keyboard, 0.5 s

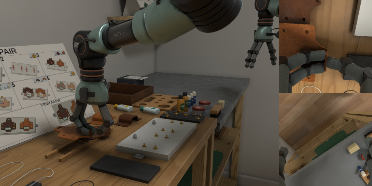R 502 146 1190, 0 100 0, -87 0 -49, 126, tips 0 -75 146, 12 74 147, -12 74 147. L -126 277 722, -4 100 2, 90 4 -43, 0, tips 0 9 129, 12 -7 130, -12 -7 130. Base. Camera 326, 0 22 97, 100 0 0

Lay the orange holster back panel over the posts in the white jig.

L> d91 r1 w63 e1
